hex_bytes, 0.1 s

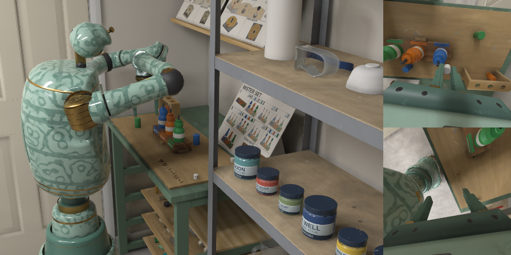R -185 639 1902, 1 100 -2, 97 -1 23, 74. L -148 668 2246, 0 100 0, -25 0 97, 17. Base. Camera 873, 0 35 94, 100 0 0

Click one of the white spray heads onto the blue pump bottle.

8008008008008008005337E1789807800800800E8F800800800
